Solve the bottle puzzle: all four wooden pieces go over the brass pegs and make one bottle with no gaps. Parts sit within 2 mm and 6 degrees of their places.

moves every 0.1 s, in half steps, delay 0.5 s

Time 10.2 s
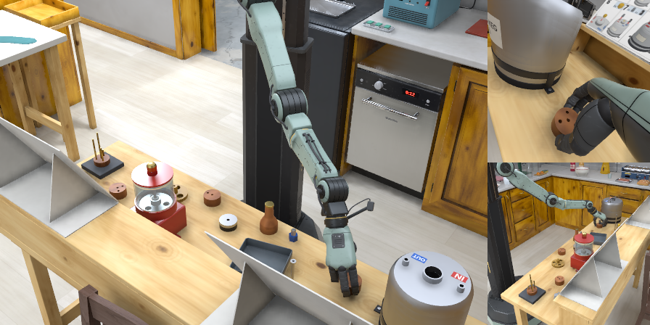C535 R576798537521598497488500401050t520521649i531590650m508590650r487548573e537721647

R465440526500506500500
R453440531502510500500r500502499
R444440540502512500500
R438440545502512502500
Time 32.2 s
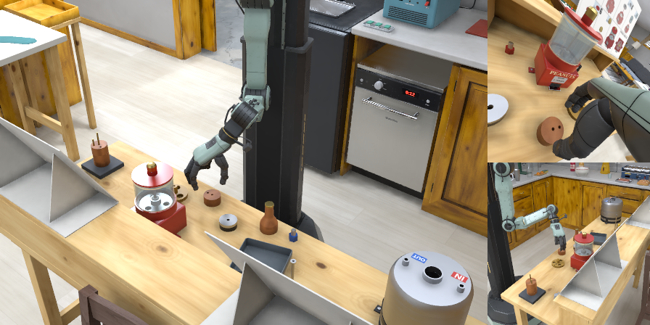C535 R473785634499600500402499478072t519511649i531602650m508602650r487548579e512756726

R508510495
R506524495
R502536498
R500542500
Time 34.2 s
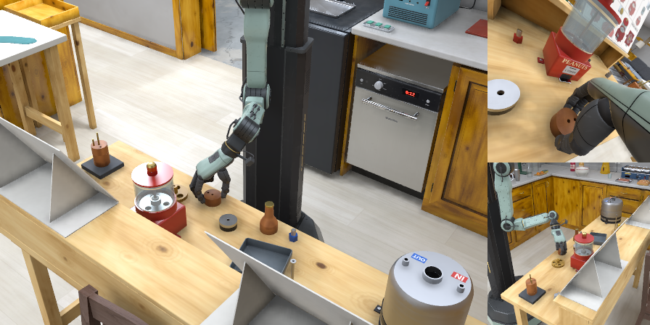C535 R475798633500600500403500477050t520520649i531590650m508589650r487549575e512756728

R469420513500492500500r500501497
R448412526500486500500
R433420533500482500500
R427430536500480500500r500501499
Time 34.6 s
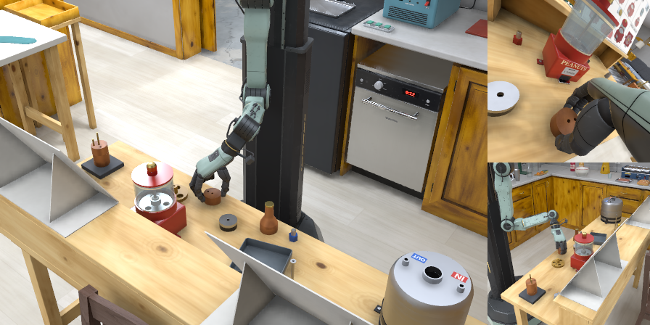C535 R474794633500600500403500477050t519520649i531590650m508589650r487549571e512756728

R425434536500480502500
R427436534500482502500
R429438534500482502500
R429440536502482502500
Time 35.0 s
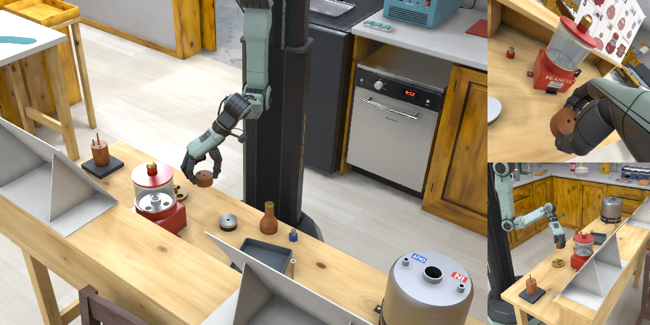C535 R464776638500600500405500468050t519520649i531590650m508589650r487550568e513756726

R427446536502482502500
R427452534500480502500
R427456534500480502500
R424468538502480502500
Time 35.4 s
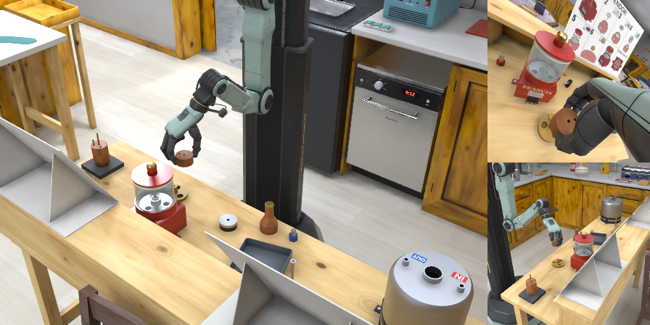C535 R448762645501600499411500454050t519520649i531590650m508589650r487551568e512756721

R418484541502480500500
R410492544500478500500
R401496549500474502500
R393498552500472502500
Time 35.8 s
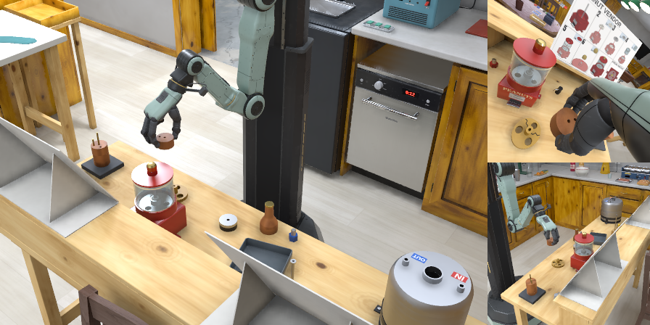C535 R432750653500600499420500441050t519520649i531590650m508589650r487551568e501755712

R391500552500472500500
R391502554500472500500
R391508554500472502500
R397520551500474502500
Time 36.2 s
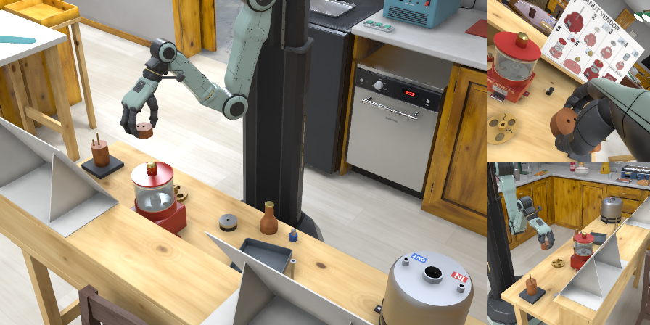C535 R412748663500600500432500427050t519520649i531590650m508589650r487551568e485752710

R410538544500478502500
R431544534500482502500
R460534518502490502500
R483520508502496504500
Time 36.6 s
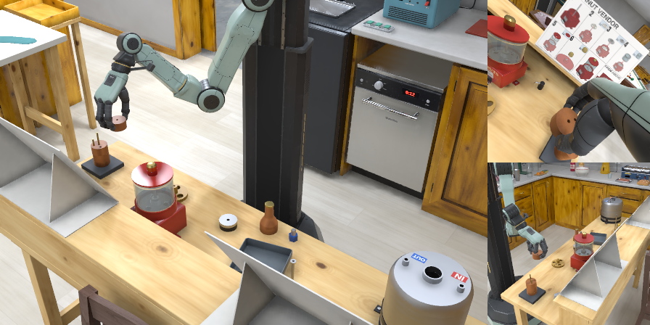C535 R391749673501600500448500415050t519520649i531590650m508589650r487551568e470747713

hold
hold
hold
hold
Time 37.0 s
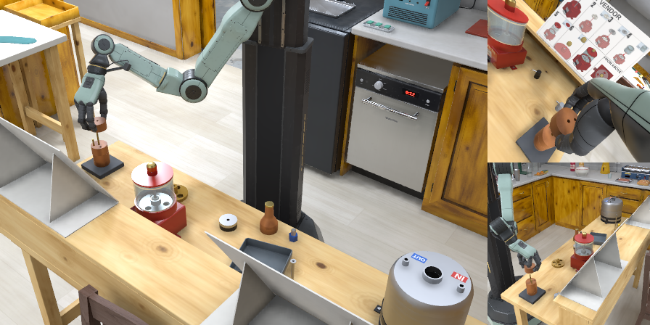C535 R372757682501600500463500407050t519520649i531590650m508589650r487551568e455739717

R500506498498502500500t502522496m499489498
R502512496
R502514496
R502514498
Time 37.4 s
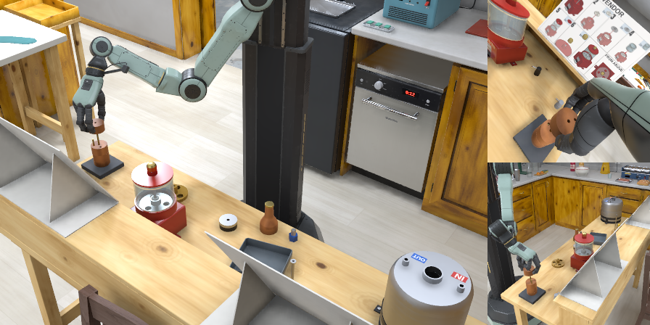C535 R372758683500600500463500407050t519520649i531590650m508589650r487551568e455739717

R500518500
R500524500
R502532500
R502538500
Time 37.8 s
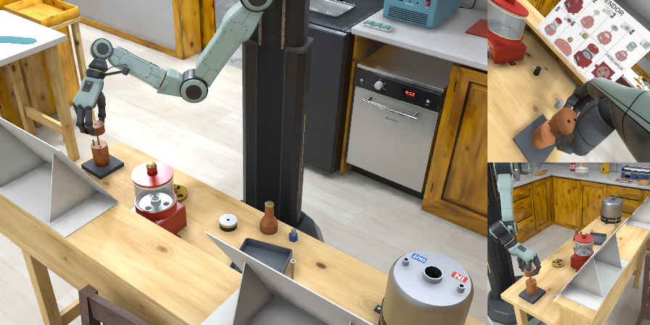C535 R372760682500600500462499407050t520520649i531590650m508589650r487551568e456740717

R500536500
R500530500
R500522500
R500512500
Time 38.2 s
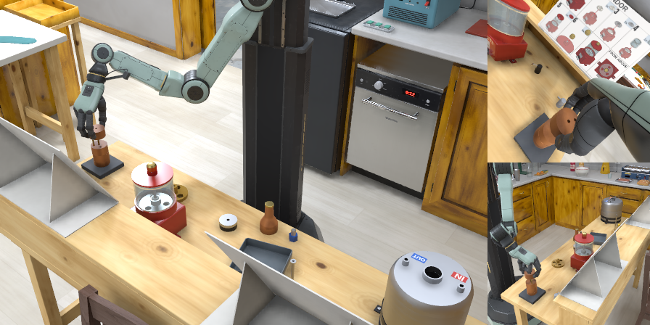C535 R372766682500600500462499407050t520520649i531590650m507589650r487551568e458741717

hold
R502502500
hold
hold
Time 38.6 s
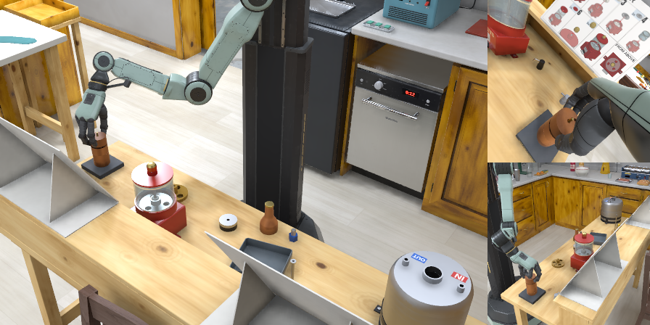C535 R372772682500600500462499407050t520520649i531590650m507589650r487551568e460742717

R500500500t501516497i499491499m500492498
R500500500500500498500t500505500i500497500m500497500
Rt500499500i500501500m500501500
hold
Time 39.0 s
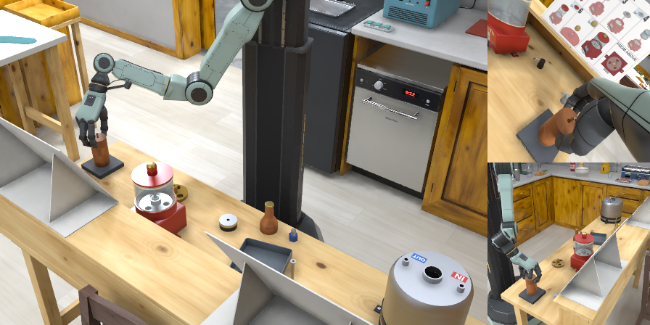C535 R372773682499600500462499407050t520520649i531590650m507589650r487551568e460742717

Ri500501500m500501500
Rt500499500i500501500m500501500
Rt500498500i500503500m500503500
Rt500494500i500506500m500509500r500499503
Rt500492500i499509500m500510500r500498507
Rt500494500r500497508
Rt500498500r500499507
